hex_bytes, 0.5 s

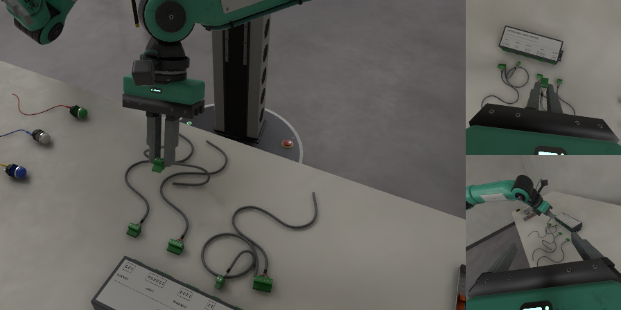R -299 375 726, 67 31 -67, -73 15 -66, 110. L -108 502 477, -8 90 -44, -94 8 33, 14. Camera 695, 0 72 69, 100 0 0

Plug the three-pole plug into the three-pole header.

8008008008008008000006FD8EFDBE6CA6B98B9FFF
